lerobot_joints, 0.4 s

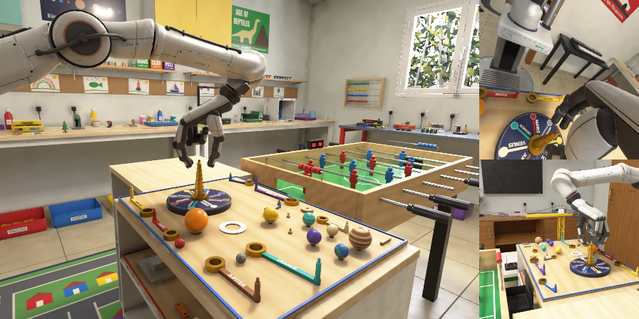R joints 0 57 42 -38 147 157, 662 52 921, 0 1 -100, -83 55 1, 40, tips 21 36 176, 34 97 178, 9 97 177, -14 57 93, -30 55 85. Torso joints 452. Base. Camera 292 -677 1101, 56 80 -21, 82 -57 2
{"j1.pos": 0.0, "j2.pos": 57.1, "j3.pos": 41.6, "j4.pos": -38.2, "j5.pos": 147.1, "j6.pos": 156.6, "grip.pos": 29, "thumb_x.pos": 21.3, "thumb_y.pos": 35.9, "thumb_z.pos": 176.4, "index_x.pos": 33.7, "index_y.pos": 97.2, "index_z.pos": 178.2, "middle_x.pos": 9.3, "middle_y.pos": 97.1, "middle_z.pos": 177.5, "ring_x.pos": -13.7, "ring_y.pos": 57.2, "ring_z.pos": 93.4, "little_x.pos": -30.2, "little_y.pos": 55.3, "little_z.pos": 84.6, "t1.pos": 451.7, "forward.pos": 0.0, "left.pos": 0.0, "turn_left.pos": 0.0}

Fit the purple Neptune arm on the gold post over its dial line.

{"j1.pos": 0.0, "j2.pos": 57.2, "j3.pos": 41.6, "j4.pos": -38.3, "j5.pos": 147.2, "j6.pos": 156.6, "grip.pos": 55, "thumb_x.pos": 21.3, "thumb_y.pos": -3.9, "thumb_z.pos": 177.9, "index_x.pos": 26.5, "index_y.pos": 136.2, "index_z.pos": 179.9, "middle_x.pos": 7.1, "middle_y.pos": 63.0, "middle_z.pos": 129.1, "ring_x.pos": -13.8, "ring_y.pos": 57.3, "ring_z.pos": 93.4, "little_x.pos": -29.8, "little_y.pos": 56.0, "little_z.pos": 83.9, "t1.pos": 451.7, "forward.pos": 0.1, "left.pos": -0.1, "turn_left.pos": 0.0}
